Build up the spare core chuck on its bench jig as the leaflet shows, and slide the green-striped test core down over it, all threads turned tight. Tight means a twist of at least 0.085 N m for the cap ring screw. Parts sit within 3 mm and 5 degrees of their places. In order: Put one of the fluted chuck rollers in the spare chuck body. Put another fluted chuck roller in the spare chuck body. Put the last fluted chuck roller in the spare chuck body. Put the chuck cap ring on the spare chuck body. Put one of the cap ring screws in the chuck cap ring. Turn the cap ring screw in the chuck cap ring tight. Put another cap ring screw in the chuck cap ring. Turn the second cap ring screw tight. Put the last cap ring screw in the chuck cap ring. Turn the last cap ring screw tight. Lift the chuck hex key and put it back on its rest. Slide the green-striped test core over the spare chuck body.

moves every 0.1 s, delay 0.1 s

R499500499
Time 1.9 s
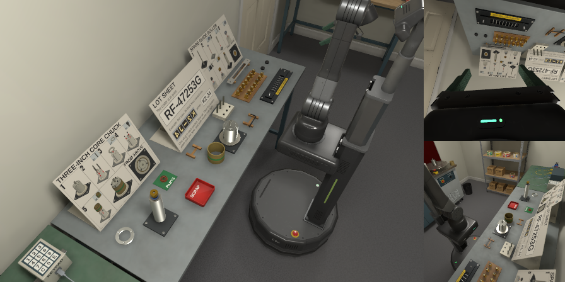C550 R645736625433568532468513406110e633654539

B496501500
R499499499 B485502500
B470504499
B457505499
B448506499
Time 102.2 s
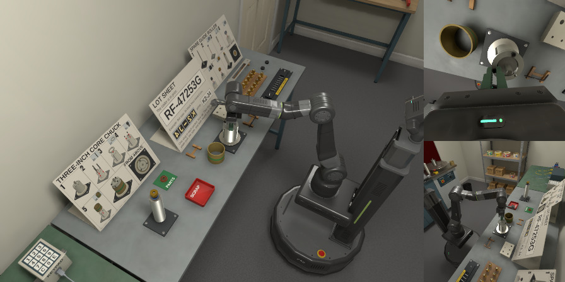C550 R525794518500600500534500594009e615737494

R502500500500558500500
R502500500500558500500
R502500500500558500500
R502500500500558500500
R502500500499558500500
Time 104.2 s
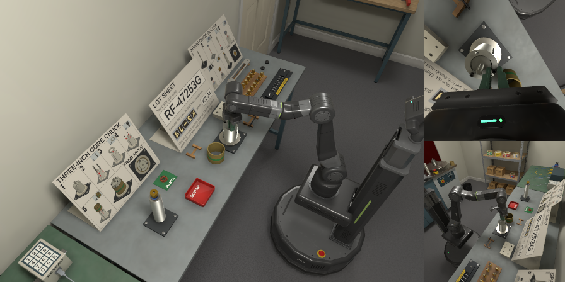C550 R525794518500600500560500420013e615737494

R501500500500442500500
R501499500500442500500
R501499500500442500500
R501499500500442500500
R501499500500442500500
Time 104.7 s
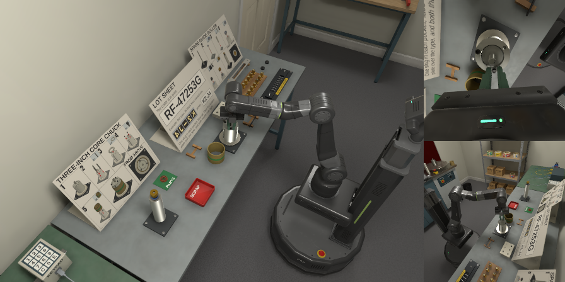C550 R525794518500600500598500518013e615737494

R501499500500442500500
R502499500500442500500
R502499500500442500500
R501499500500442500500
R501500500500443500500
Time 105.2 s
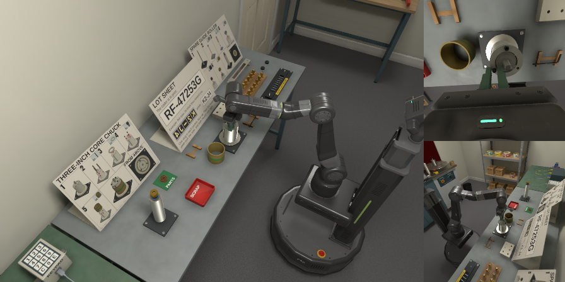C550 R525794518500600500527500596013e615737494

R501500500500443500500
R501499501500442500500
R501499501500442500500
R501499500500442500500
R501499500500442500500
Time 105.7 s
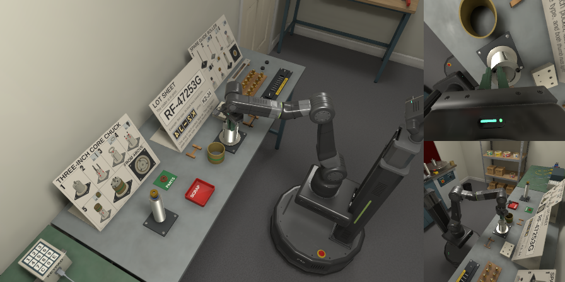C550 R525794518500600500426500567013e615737494

R501499500500442500500
R501499500500442500500
R501499500500442501500
R501499500500442501500
R502499500500442500500
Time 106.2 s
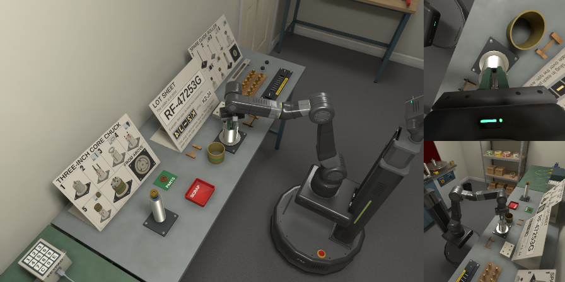C550 R525794518500600500407500462013e615737494

R501500500500442500500
R501500500500446500487
R501499500500467500500
R501499500500489500500
hold
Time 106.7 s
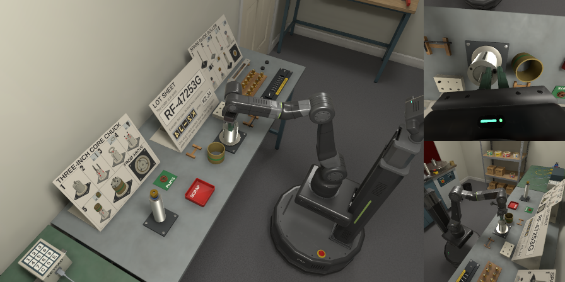C550 R525794518500600500467500405013e615737494

hold
hold
hold
hold
R501499500500525501500
R501499500500550501500
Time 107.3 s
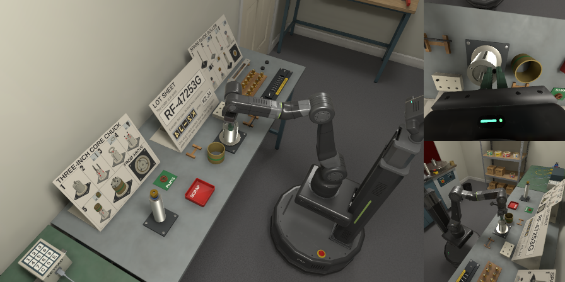C550 R525794518500600500453500412009e615737494

R501499500500557500500
R501499500500557500500
R502499500500558500500
R502499500500558500500
R502499500500558500500
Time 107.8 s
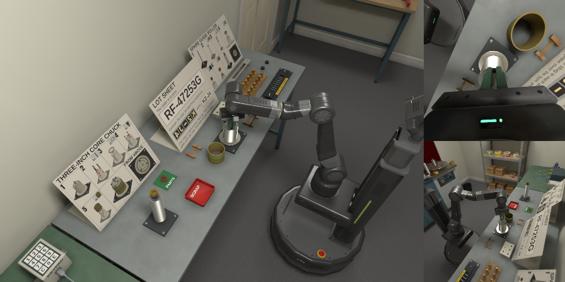C550 R525794518500600500400500502009e615737494

R502499500500558500500
R502499500500558500500
R502499500499558500500
R502499500499558500500
R502499500500558499500
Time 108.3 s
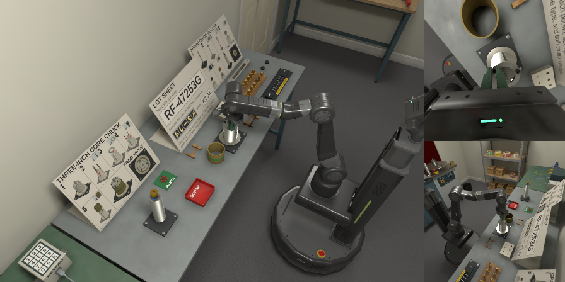C550 R525794518499600500458500591009e615737494

R502499500500558499500
R502499500500558500500
R502499500500558500500
R502499500500557500500
R502499500499557500500
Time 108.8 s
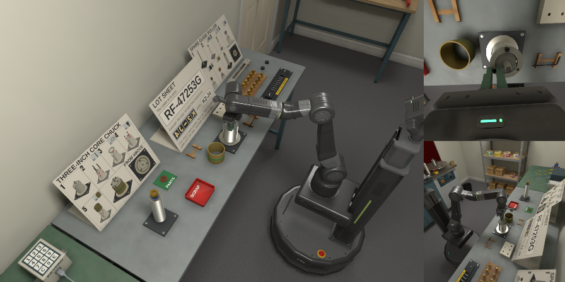C550 R525794518500600500563500578009e615737494

R502499500499558500500
R502499500500558500500
R502499500500558500500
R502499500500558500500
R502499500500558500500
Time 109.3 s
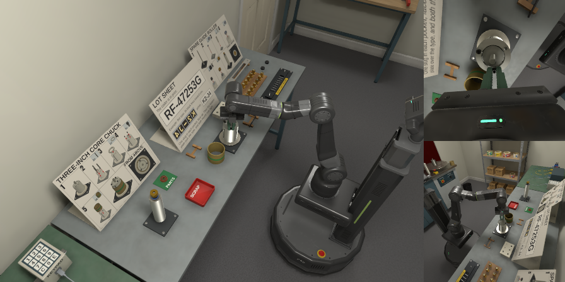C550 R525794518500600500597500478009e615737494

R502499500500558500500
R502499500500558500500
R502499500500558500500
R501499500500554500510
R501499500500533500504
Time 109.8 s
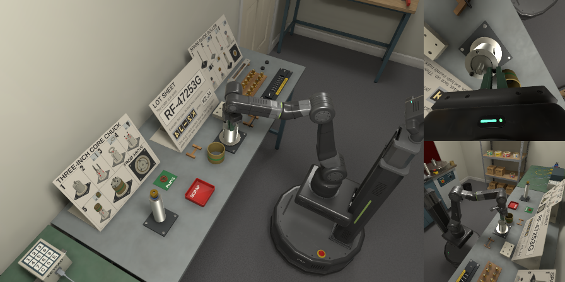C550 R525794518500600500525500403009e615737494

R501499500500511500500
hold
hold
hold
R502499500500496500500
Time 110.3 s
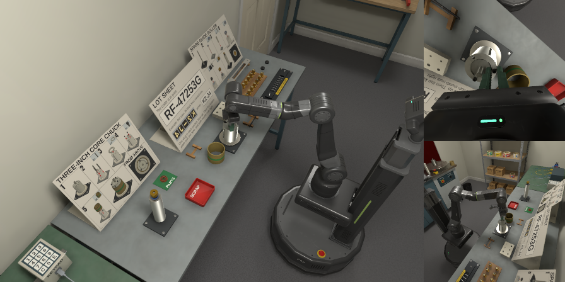C550 R525794518500600500515500401013e615737494

R502499500500475500500
R501499500500453500500
R501500500500444500500
R501500500500443500500
R501499500500442500500
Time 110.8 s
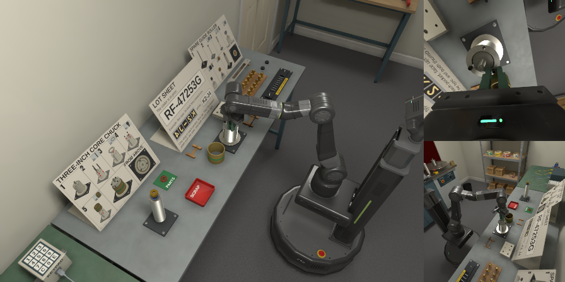C550 R525794518500600500582500443013e615737494

R501499500499442500500
R501499500499442500500
R501499500500442500500
R501499500500442500500
R501499500500442500500
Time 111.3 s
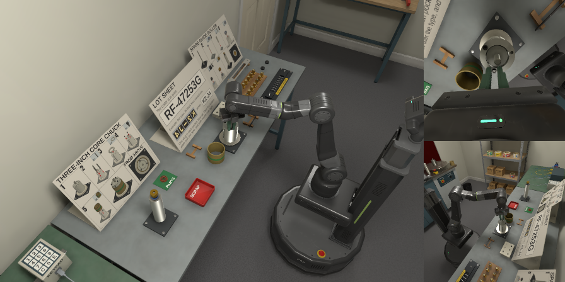C550 R525794518500600500587500549013e615737494

R501499500500442501500
R501499500500442501500
R502499500500442500500
R501500500500442500500
R501500500500442500500
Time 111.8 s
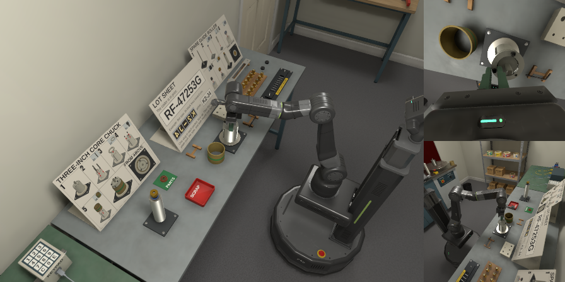C550 R525794518500600499494501600013e615737494

R501499500500442500500
R501499500500442500500
R501499500500442501500
R501499500500443501500
R502499500501443500500
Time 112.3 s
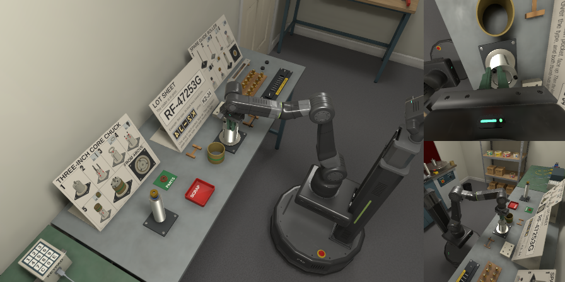C550 R525794518500600499408500539013e615737494

R501499500501442500500
R501499500500442500500
R501500501500442500500
R501500500500442500500
R501499500500442500500
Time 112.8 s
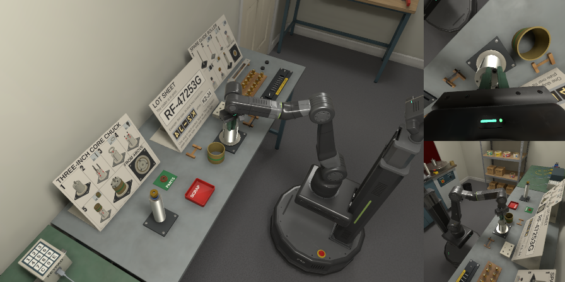C550 R525794518500600500425500434013e615737494

R501499500499446501487
R502499500499467501500
R502499500500489500500
R501499500
hold
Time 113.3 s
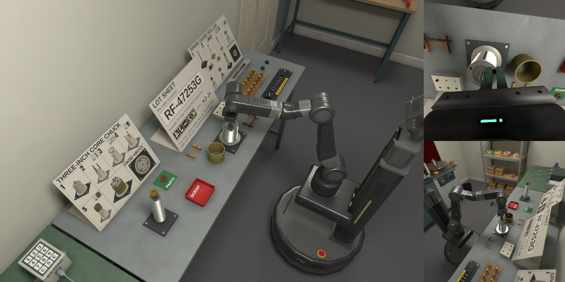C550 R525794518500600500468500405009e615737494

hold
R501499500500525500500
R501499500500549500500
R501499500500557500500
R501499500500558500500
R501499500500558500500
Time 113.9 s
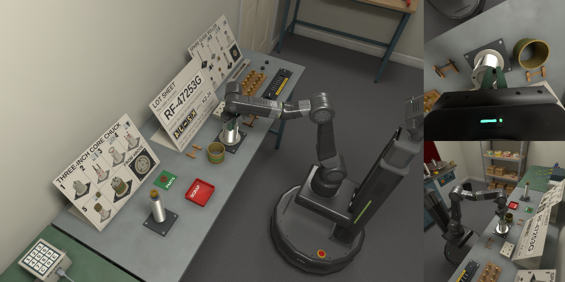C550 R525794518500600500414500449009e615737494

R501499501500558500500
R502499501500558500500
R502499501500558500500
R502499501500558499500
R502499500500558499500
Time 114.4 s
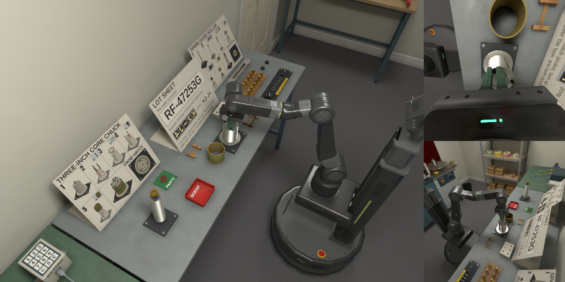C550 R525794518499600500416500555009e615737494

R502499500500558500500
R502499500500558500500
R502499500500558499500
R502499500500558499500
R502499500500558500500
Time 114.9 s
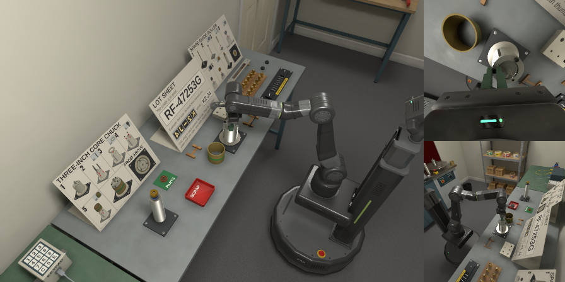C550 R525794518500600500513500599009e615737494

R502499500500558500500
R502499500500557500500
R502499500499557500500
R502499499499558500500
R502499499500558500500
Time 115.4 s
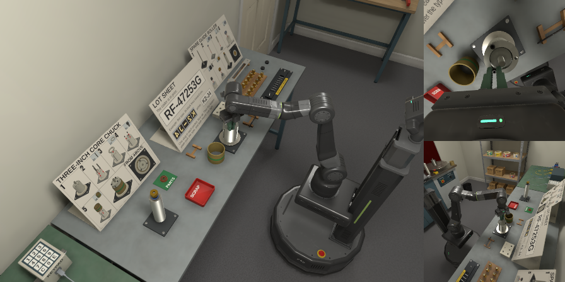C550 R525794518500600500595500533009e615737494

R502499499500558500500
R502499499500558500500
R502499499500558500500
R501499499500558500500
R501499499500558500500
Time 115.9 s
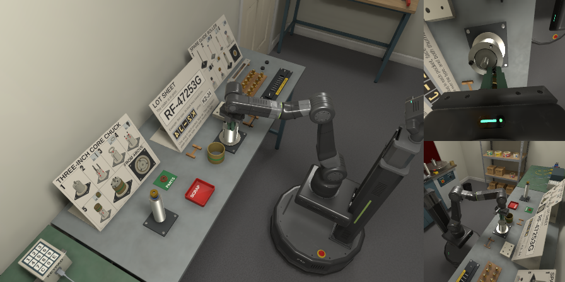C550 R525795518500600500571500429009e615737494

R501499499500554500510
R501499500500533501504
R501499500500511501500
hold
hold
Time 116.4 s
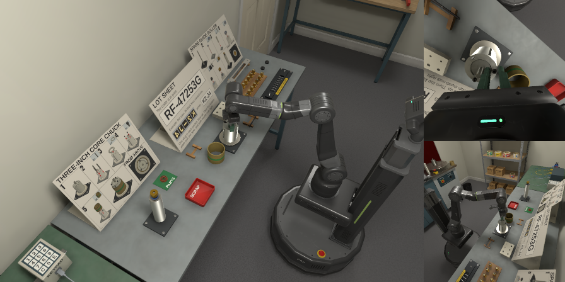C550 R525794518500600500515500401019e615737494

hold
R501499500500496500500
R501499500500475500500
R501499500500453500500
R501500500500444500500
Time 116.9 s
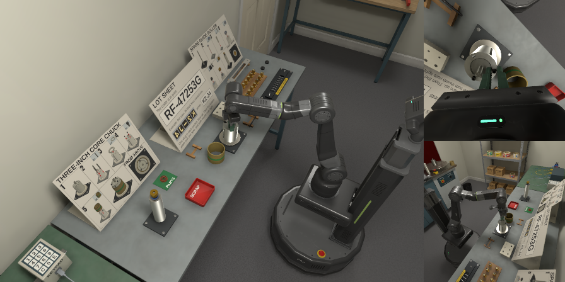C550 R525794518500600500541500409013e615737494

R501500500500442500500
R501499500500442500500
R502499500500442500500
R502499500500442500500
R501499500500442500500
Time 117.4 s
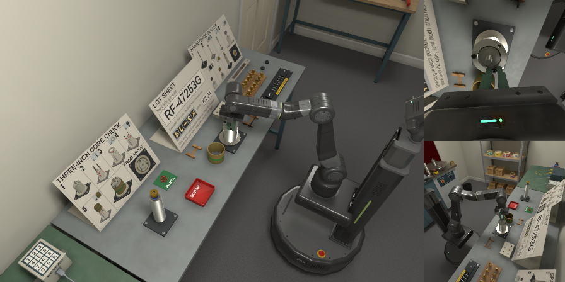C550 R525795518500600500600500496013e615737494

R501499500500442500500
R501499500500442500500
R501499500500442500500
R501500500500442500500
R501500500500442500500
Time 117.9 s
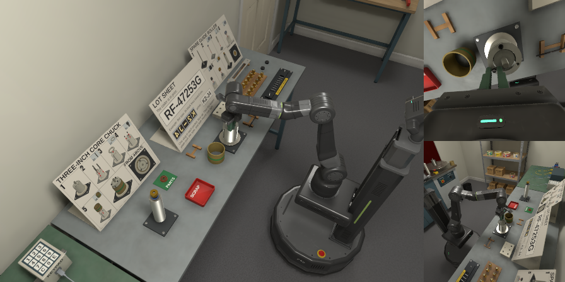C550 R525794518500600500547500588013e615737494

R501499500500442500500
R501499500500443500500
R501499500500443500500
R501499500500442500500
R501499500500442500500
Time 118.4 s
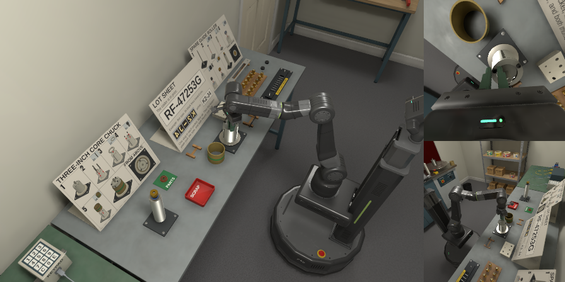C550 R525794518500600499442501582013e615737494

R501499500500442501500
R501499500500442501500
R502499501500442500500
R502500500500442500500
R501500500500442501500
